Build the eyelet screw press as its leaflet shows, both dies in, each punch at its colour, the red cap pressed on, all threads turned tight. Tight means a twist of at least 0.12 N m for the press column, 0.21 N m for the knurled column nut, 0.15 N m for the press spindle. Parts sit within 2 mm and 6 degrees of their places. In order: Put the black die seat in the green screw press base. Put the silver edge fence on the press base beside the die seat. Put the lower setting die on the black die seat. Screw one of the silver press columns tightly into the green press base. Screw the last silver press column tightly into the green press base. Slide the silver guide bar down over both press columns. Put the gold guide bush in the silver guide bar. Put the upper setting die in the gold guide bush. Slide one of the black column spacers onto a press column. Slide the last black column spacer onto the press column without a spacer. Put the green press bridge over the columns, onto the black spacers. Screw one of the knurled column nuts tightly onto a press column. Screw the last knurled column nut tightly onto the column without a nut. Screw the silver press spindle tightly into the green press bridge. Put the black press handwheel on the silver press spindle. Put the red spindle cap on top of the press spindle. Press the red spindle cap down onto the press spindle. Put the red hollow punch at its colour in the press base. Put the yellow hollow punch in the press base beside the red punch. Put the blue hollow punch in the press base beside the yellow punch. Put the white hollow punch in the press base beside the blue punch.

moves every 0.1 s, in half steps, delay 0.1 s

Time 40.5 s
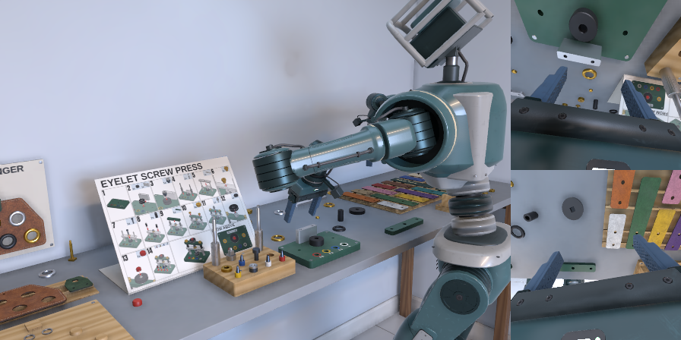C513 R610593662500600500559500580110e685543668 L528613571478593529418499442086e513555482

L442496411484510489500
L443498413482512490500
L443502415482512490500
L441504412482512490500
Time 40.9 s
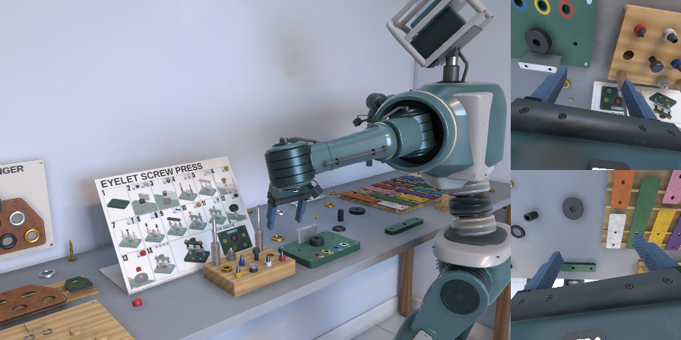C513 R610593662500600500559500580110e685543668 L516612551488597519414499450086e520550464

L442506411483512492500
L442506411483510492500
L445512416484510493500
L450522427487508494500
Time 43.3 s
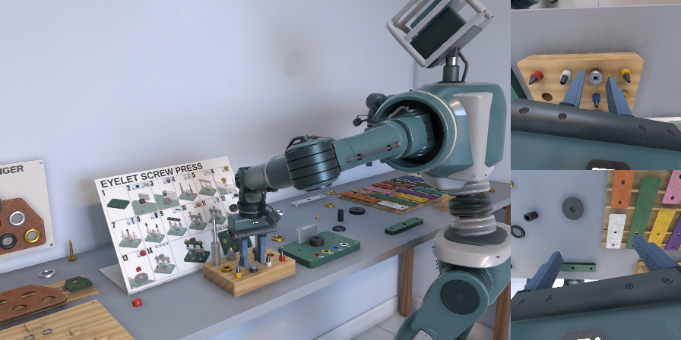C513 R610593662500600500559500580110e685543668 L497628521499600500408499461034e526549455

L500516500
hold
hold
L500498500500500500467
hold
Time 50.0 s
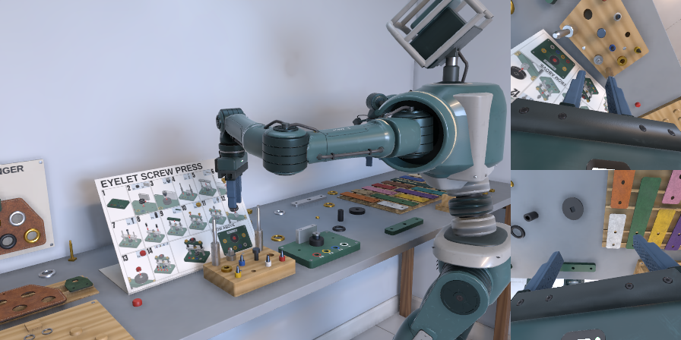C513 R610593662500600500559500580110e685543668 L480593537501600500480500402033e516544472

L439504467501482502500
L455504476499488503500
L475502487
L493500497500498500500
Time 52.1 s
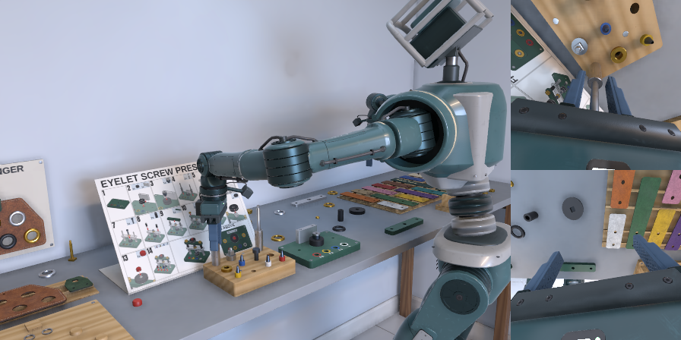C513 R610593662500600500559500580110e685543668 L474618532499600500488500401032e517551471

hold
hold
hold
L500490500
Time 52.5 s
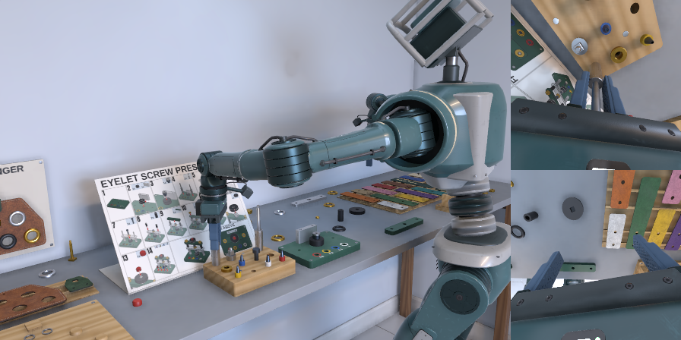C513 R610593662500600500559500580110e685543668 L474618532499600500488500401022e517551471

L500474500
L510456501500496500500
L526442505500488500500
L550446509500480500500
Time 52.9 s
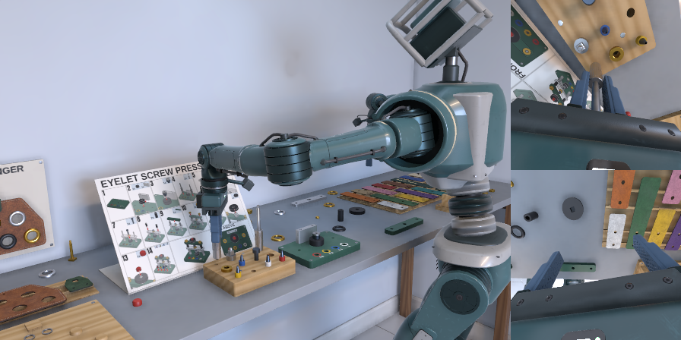C513 R610593662500600500559500580110e685543668 L478608533499600500494500400022e517548469

L576462512500474500500
L590476517501470497500
L595484521501468497500
L593494525499468498500
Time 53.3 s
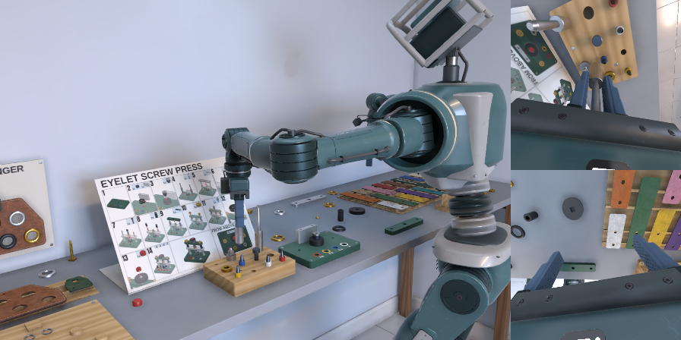C513 R610593662500600500559500580110e685543668 L495603536499600500514500401022e520547465

L589504529499468498500
L584514537502468499500
L580520545502468499500e483506534
L576526550499468498500
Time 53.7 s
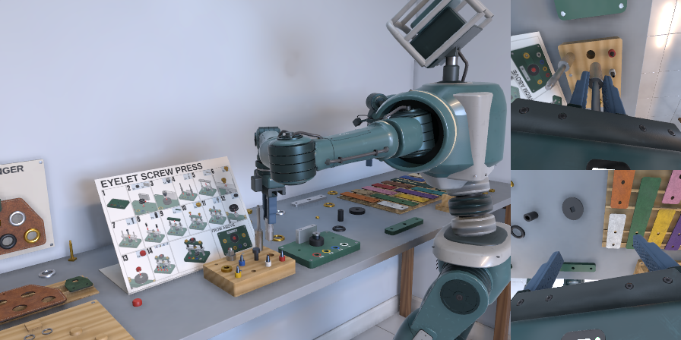C513 R610593662500600500559500580110e685543668 L513606544499600500537500407022e518548469

L570530555499468498500
L559534557502472499500
L545532554500476500500
L534528547500482500500
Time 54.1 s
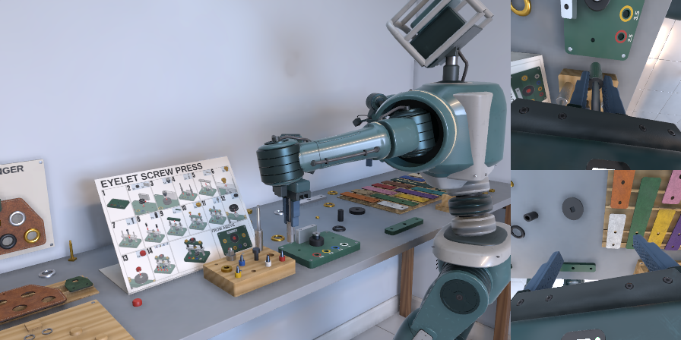C513 R610593662500600500559500580110e685543668 L527614558499600499557500418022e513553483

L525522541500486500500
L518516529502490499500
hold
L501500502
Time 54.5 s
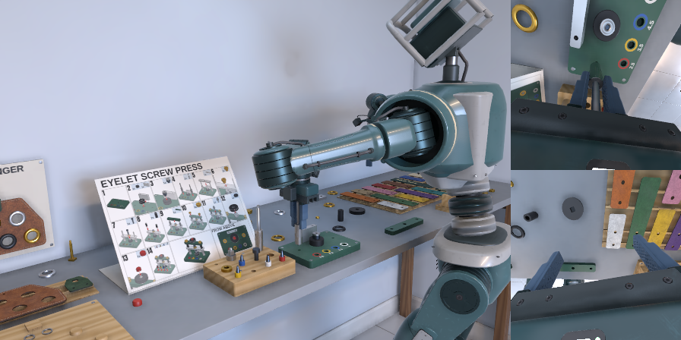C513 R610593662500600500559500580110e685543668 L530617563499600500562501421022e512557490

hold
hold
L500502500498500501500
L501506497
L501508497497500499500
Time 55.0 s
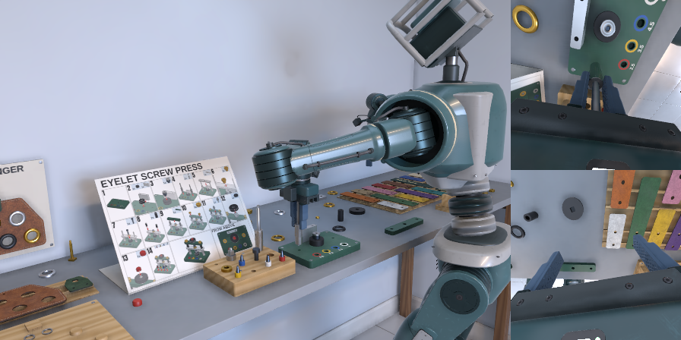C513 R610593662500600500559500580110e685543668 L530617563499600500562500421022e512557490

L502510499497500499500
L503510501
L500510500
L500506500
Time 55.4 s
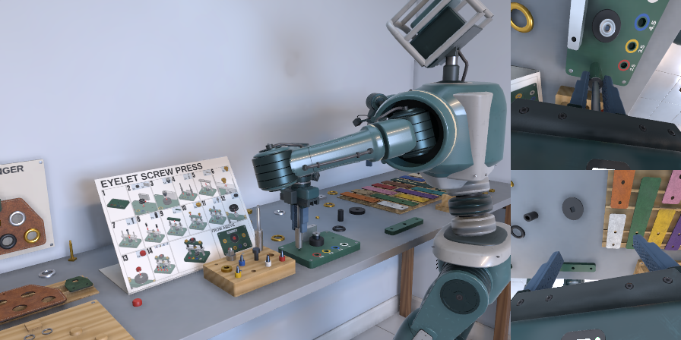C513 R610593662500600500559500580110e685543668 L530620563499600498562499421022e512558491

L500502500
hold
hold
L500500500500542500500e498490504
L500500500500586500500
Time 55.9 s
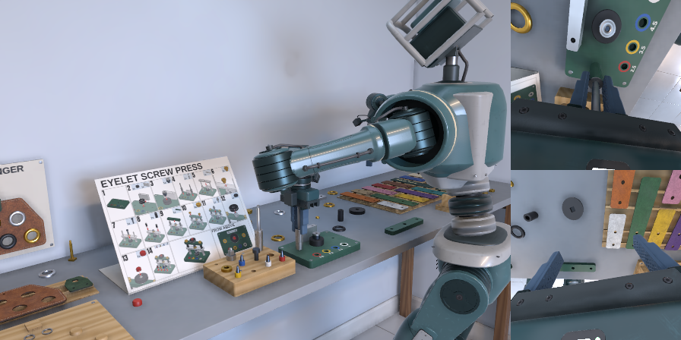C513 R610593662500600500559500580110e685543668 L530621563499600498551499414022e512557491

L500500500499602498500
L498500501499602498500
L498500501499602498500e497486502
L498500501499602498500
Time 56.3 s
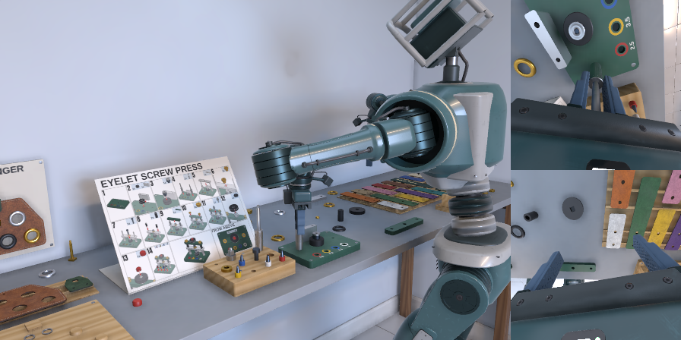C513 R610593662500600500559500580110e685543668 L530621562499600498477498403022e511555491

L498500501499602498500
L499500503499604498500
L499500503500604500500e498488508
L499500503502604499500
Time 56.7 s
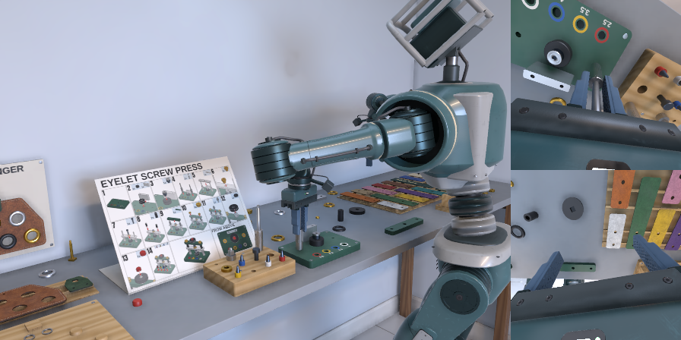C513 R610593662500600500559500580110e685543668 L530621562499600498421498439022e511553492

L500500504501602497500
L500500504501602497500
L500500504501604497500e498486504
L502500503501602497500
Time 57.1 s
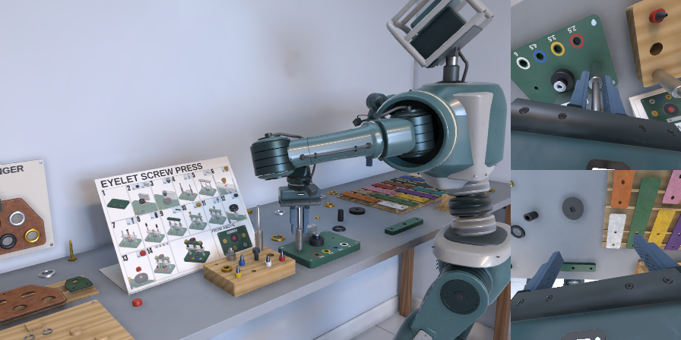C513 R610593662500600500559500580110e685543668 L530621562498600498401499512022e510551492

L503500505501602497500
L503500505500604496500
L505500504500604496500
L504500502500602496500e500492507
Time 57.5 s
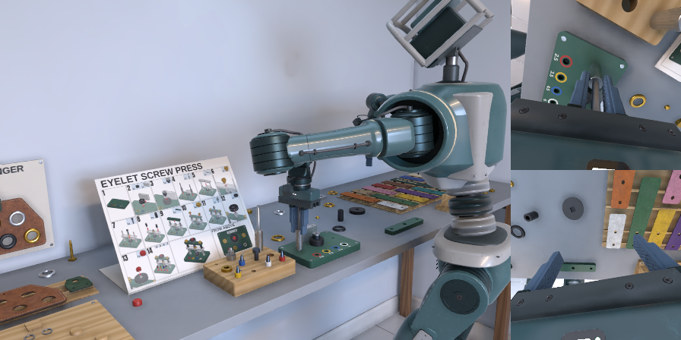C513 R610593662500600500559500580110e685543668 L530621562498600498446500584022e510549493

L504500502500604496500
L506500501498604497500
L506500501498602497500e498490504
L506500501498604497500
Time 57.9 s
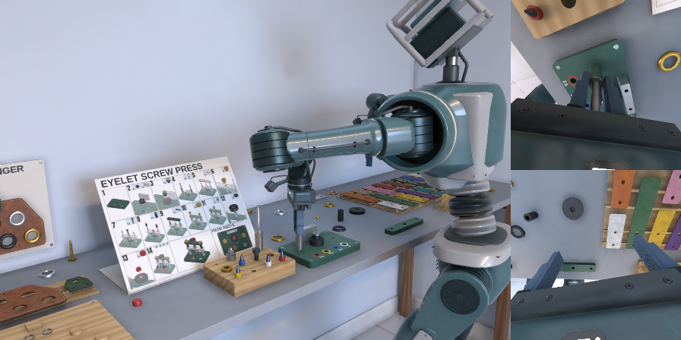C513 R610593662500600500559500580110e685543668 L530621563498600499520502598022e510547493

L504500500498604497500
L504500500498604497500e499488506
L504500500498604497500
L504500500498604497500
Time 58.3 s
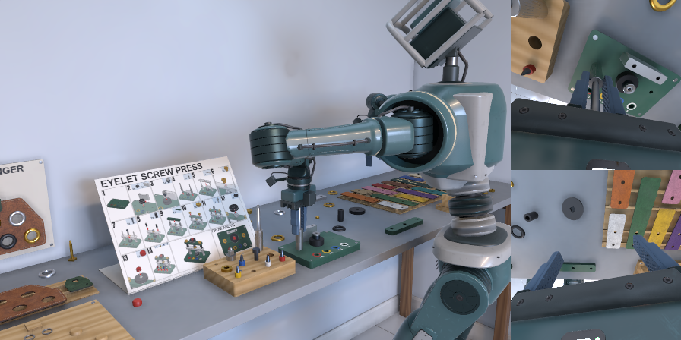C513 R610593662500600500559500580110e685543668 L530621563498600499578502563022e510545494

L503500498498604497500
L503500498499596498500
L503500498499560498500
hold
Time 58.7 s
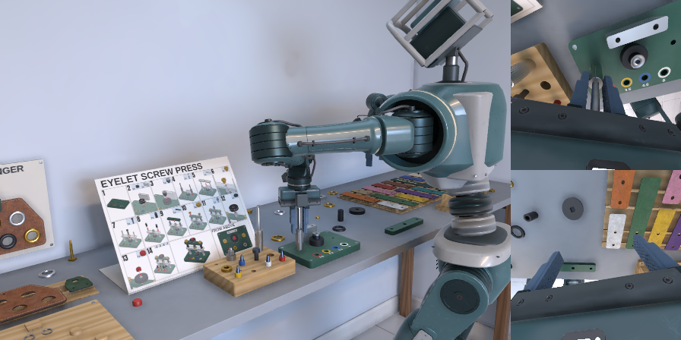C513 R610593662500600500559500580110e685543668 L530621563498600499600502496022e510545494

hold
L503500498499500498500
hold
L502502496499492498510
L502502496499454498509e500498500
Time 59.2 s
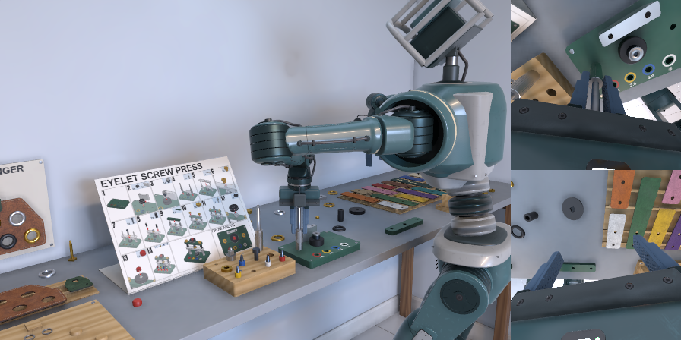C513 R610593662500600500559500580110e685543668 L530621563498600498600502494024e510545494

L502500499500412500500
L499498503499394503500
L500500500498392501500
L500500500500390500500
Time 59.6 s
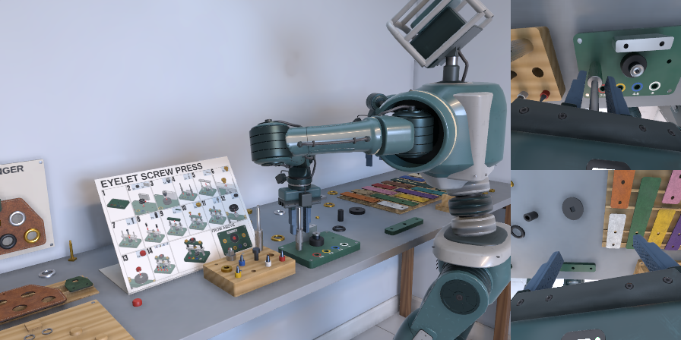C513 R610593662500600500559500580110e685543668 L530621563499600498579503562031e510546494

L500500500501390502500e501506497
L500500500501392502500
L500500500501392502500
L500500500499392503500
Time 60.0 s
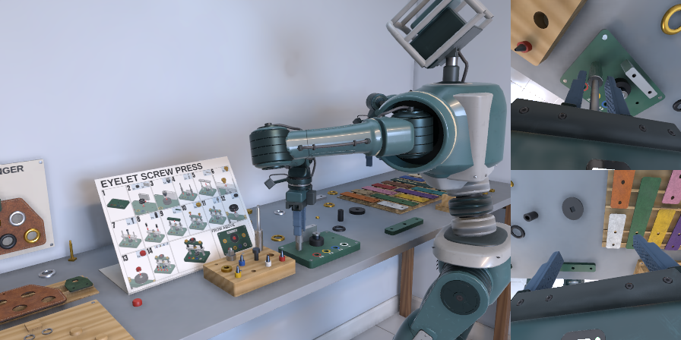C513 R610593662500600500559500580110e685543668 L530621563499600498508502600031e510548493

L500500500499392503500e500504500
L500498500501390502500
L500500500501390502500
L500500500501390502500
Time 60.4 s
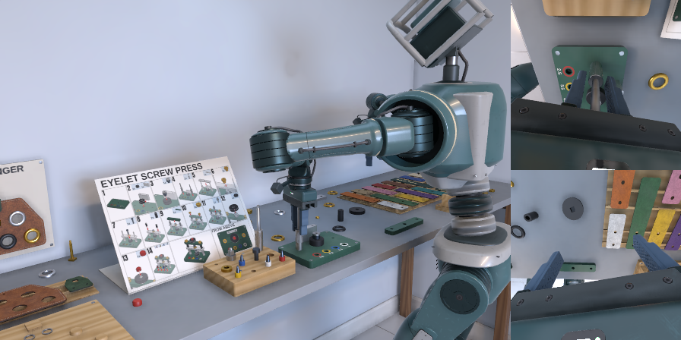C513 R610593662500600500559500580110e685543668 L530621563499600498432501574031e510550493

L498500501501390502500e501506497
L500500500501392502500
L500498500501392502500
L500500500500392500500
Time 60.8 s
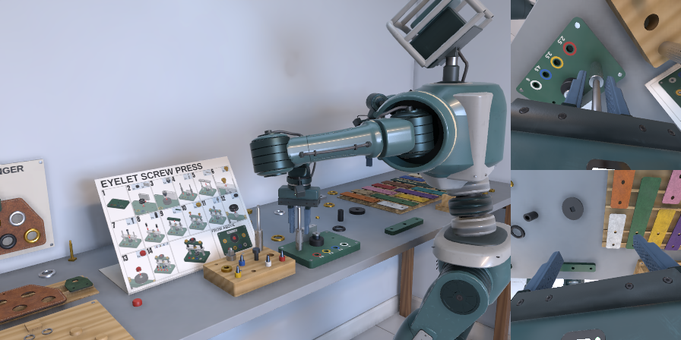C513 R610593662500600500559500580110e685543668 L530621563499600498401499511031e510552492

L500500500498392501500
L500500500499392503500e500504500
L500500500501390502500
L500498500501390502500
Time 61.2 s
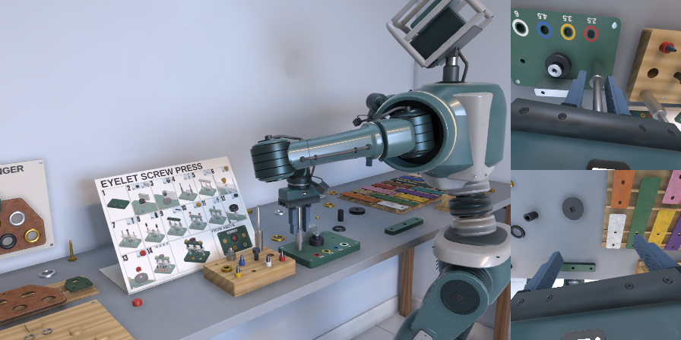C513 R610593662500600500559500580110e685543668 L530621563499600498424498435031e511553492

L500500500499390503500
L500500500499392503500
L501500502501392502500e502508499
L500500500501392502500
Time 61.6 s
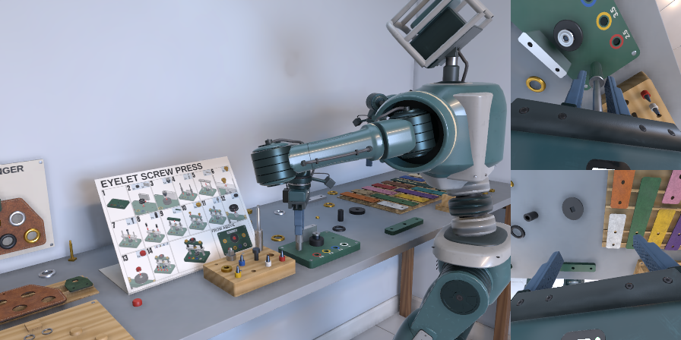C513 R610593662500600500559500580110e685543668 L530620563499600498497498400031e511556492

L500500500501392502500
L500500500500392500500e502506499
L500498500501398502500
L500500500501436502500
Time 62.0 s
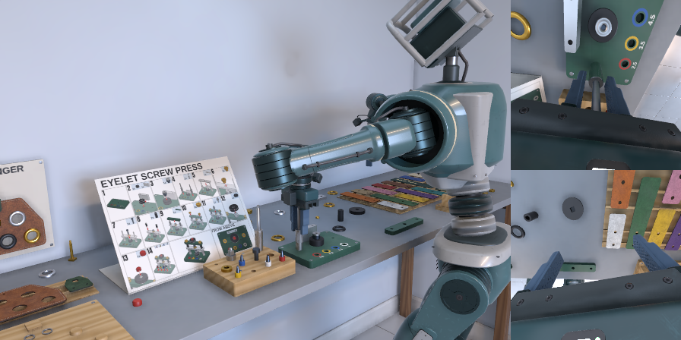C513 R610593662500600500559500580110e685543668 L530620563499600498570499429031e512558491

L500500500500478500500
hold
hold
L500500500500500500470
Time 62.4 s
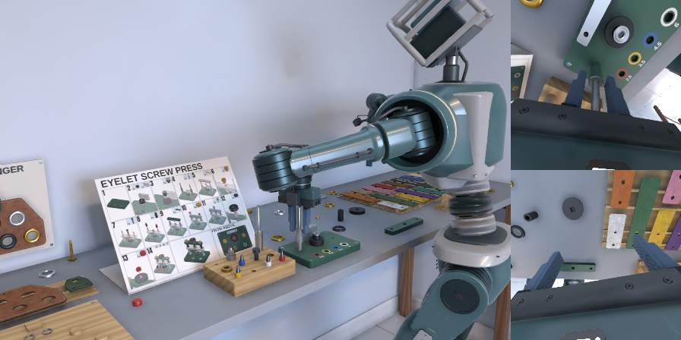C513 R610593662500600500559500580110e685543668 L530620563499600498582500443031e512558491

hold
hold
hold
L500500500500508500500
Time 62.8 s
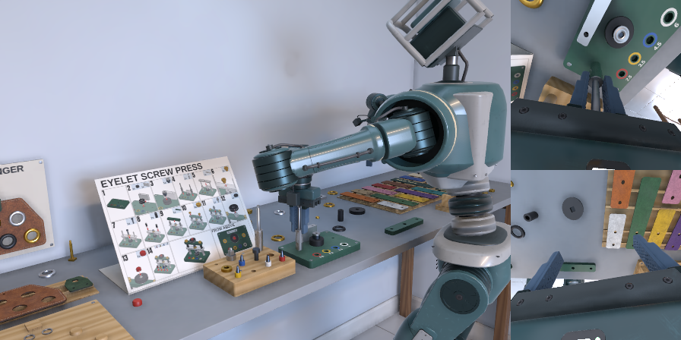C513 R610593662500600500559500580110e685543668 L530620563499600498583500444021e512558491

L500500500500546500500
L500500500499586498500
L500500500499604498500
L500500500499608498500e497486507
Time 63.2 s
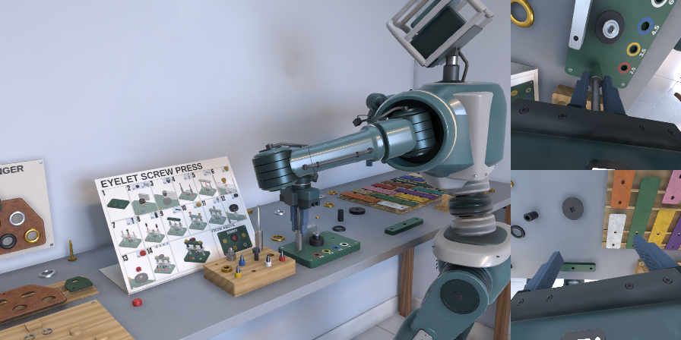C513 R610593662500600500559500580110e685543668 L530620563499600498542499409021e512557491

L500500500499608498500
L500500500499610498500
L498500501499610498500
L499502503499608498500e497486507
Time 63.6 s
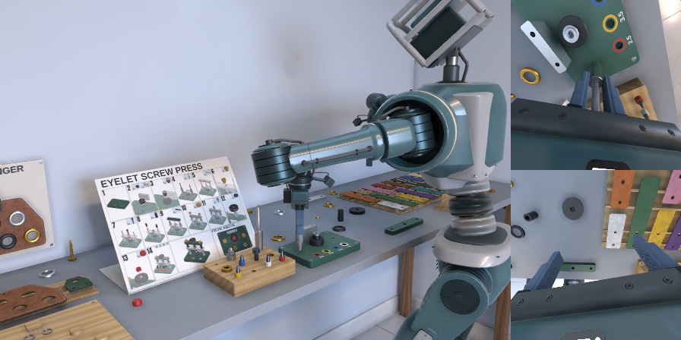C513 R610593662500600500559500580110e685543668 L530620562499600498471498404021e511555491

L499502503499608498500
L499502503499608498500
L499502503499608498500
L500502504499608498500
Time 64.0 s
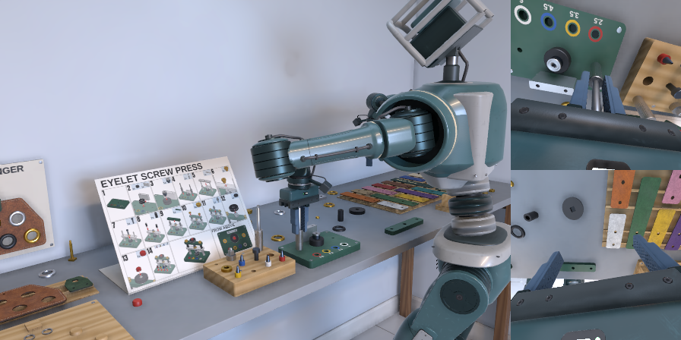C513 R610593662500600500559500580110e685543668 L530620562499600498410498455021e511552492

L502502503501610497500e498488504
L502502503501610497500
L502502503501610497500
L502502503501610497500
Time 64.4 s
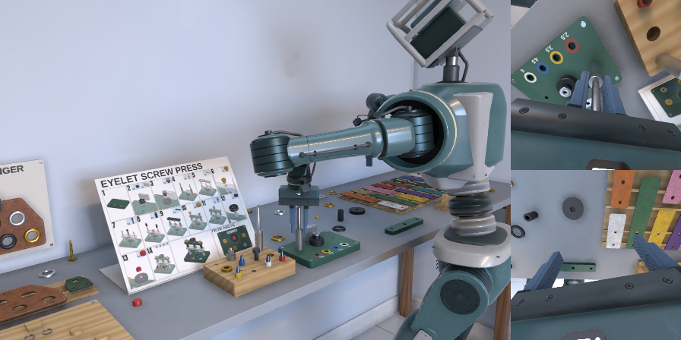C513 R610593662500600500559500580110e685543668 L530620562498600498411499545021e510550493

L504502502500610496500e499488506
L504502502500608496500
L504502502500608496500
L504502502500608496500
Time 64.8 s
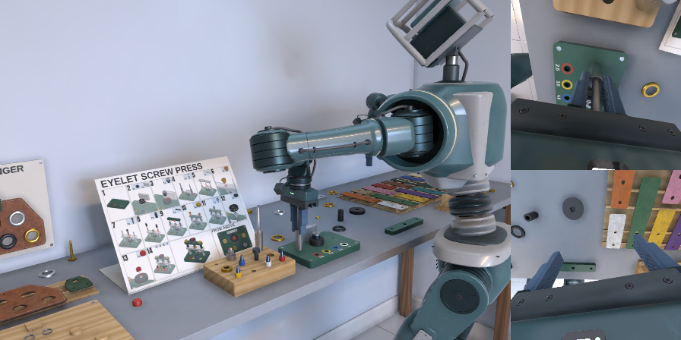C513 R610593662500600500559500580110e685543668 L530620562498600498463501593021e510548493

L506502501498610497500
L506502501498610497500e498490504
L504502500498610497500
L504502500498608497500
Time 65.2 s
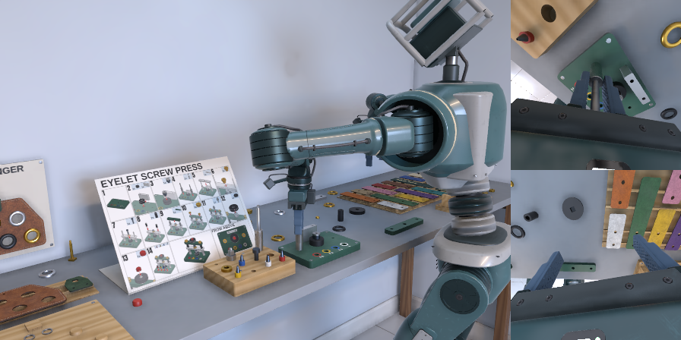C513 R610593662500600500559500580110e685543668 L530620563498600499552502585021e510546494

L504502500498608497500
L504502500498610497500e498486508
L503502498498608497500
L503502498499602498500
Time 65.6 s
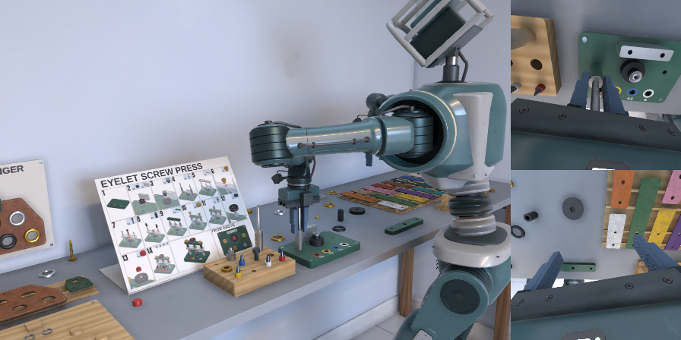C513 R610593662500600500559500580110e685543668 L530620563498600498598502521021e510544494

L503502498499564498500
L502502499499524498500
hold
hold
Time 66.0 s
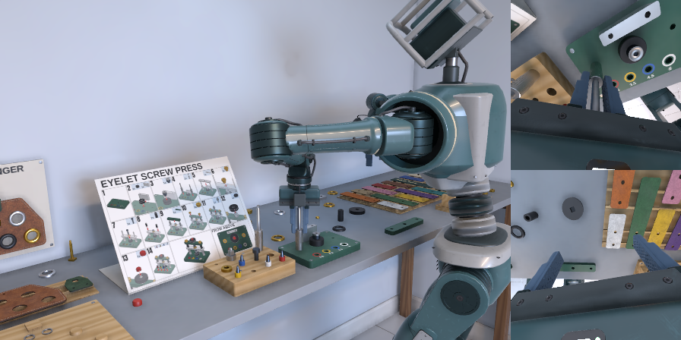C513 R610593662500600500559500580110e685543668 L530621563498600498600502491021e510544495

L502502499499454498510
L502502499500408500509
L500500500501390502500
L500498500499390503500e500504500
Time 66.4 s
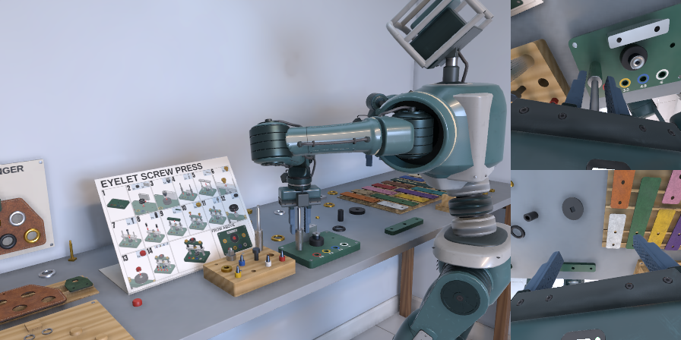C513 R610593662500600500559500580110e685543668 L530621563499600498590502544030e510546494

L500500500500390500500
L500500500500392500500
L500500500501390502500
L500500500499390503500e500504500
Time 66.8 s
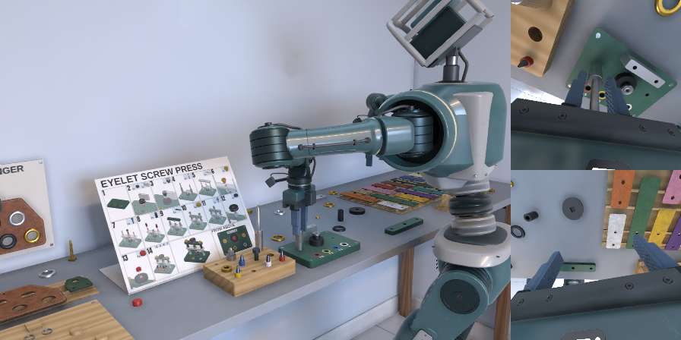C513 R610593662500600500559500580110e685543668 L530621563499600498539502592030e510548494

L500500500499392503500
L498500501501392502500
L500500500501392502500
L500500500501390502500
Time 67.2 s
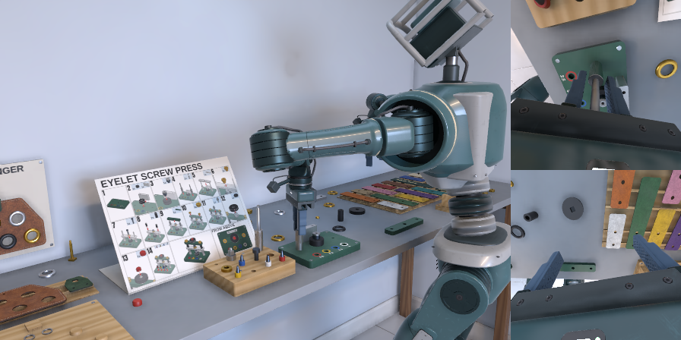C513 R610593662500600500559500580110e685543668 L530621563499600498459501591030e510549493

L500500500501390502500e501504497
L500500500501392502500
L500500500501392502500
L500500500501390502500
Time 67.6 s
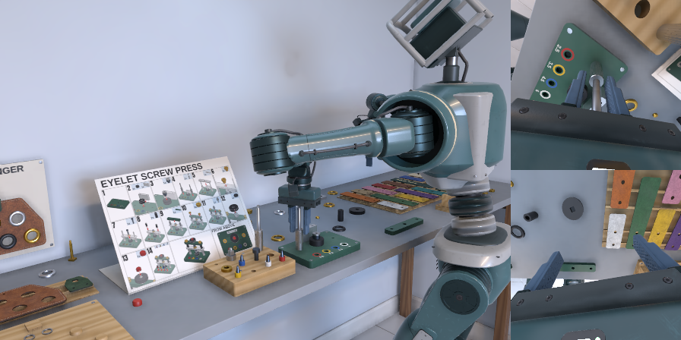C513 R610593662500600500559500580110e685543668 L530621563499600498402499522030e510551492

L500500500500390500500
L500500500498392501500e500506500
L500500500499392503500
L500500500501390502500
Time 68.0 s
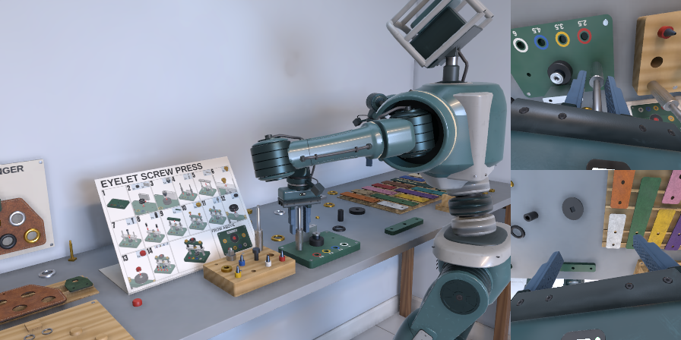C513 R610593662500600500559500580110e685543668 L530621563499600498413498452030e511553492

L500500500501392502500
L500500500499392503500e501508502
L501500502499392503500
L500500500501392502500
